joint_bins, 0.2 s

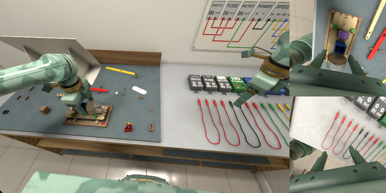R joints 120 67 -110 115 -116 106 -30, 423 -333 191, 0 -1 -100, 68 -73 0, 69. L joints 75 65 -75 123 115 -110 3, 393 287 98, 0 0 -100, 100 1 0, 70. Torso joints 334. Base. Camera 143 7 514, 62 6 -78, 9 -100 0

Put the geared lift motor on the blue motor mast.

128 128 128 128 128 128 128 161 143 129 129 130 148 115 136 161 128 128 128 128
